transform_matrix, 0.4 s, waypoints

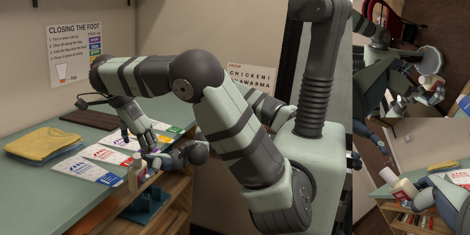R 454 112 863, 11 95 -30, 98 -5 18, 22, tips 12 18 104, 18 53 105, 4 54 105, -10 54 102. L 434 148 974, 17 -34 -93, 95 -20 25, 49, tips 13 -9 104, 17 -70 105, 4 -70 105, -11 -70 103. Base. Camera 41 782 1331, 38 -85 -35, -90 -43 4
right matrix: -0.157 0.982 0.106 0.454 0.314 -0.052 0.948 0.112 0.936 0.183 -0.300 0.863; gripper: 0.022; thumb: 0.012 0.018 0.104; index: 0.018 0.053 0.105; middle: 0.004 0.054 0.105; ring: -0.010 0.054 0.102
left matrix: 0.265 0.949 0.169 0.434 0.920 -0.196 -0.339 0.148 -0.289 0.245 -0.925 0.974; gripper: 0.049; thumb: 0.013 -0.009 0.104; index: 0.017 -0.070 0.105; middle: 0.004 -0.070 0.105; ring: -0.011 -0.070 0.103
base: 0.000 0.000 0.000

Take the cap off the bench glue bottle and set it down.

right matrix: -0.157 0.982 0.106 0.454 0.315 -0.052 0.948 0.112 0.936 0.182 -0.301 0.864; gripper: 0.007; thumb: 0.015 0.050 0.092; index: 0.017 0.038 0.100; middle: 0.004 0.046 0.102; ring: -0.010 0.048 0.100
left matrix: 0.295 0.941 0.166 0.434 0.914 -0.227 -0.337 0.148 -0.279 0.251 -0.927 0.974; middle: 0.003 -0.070 0.105
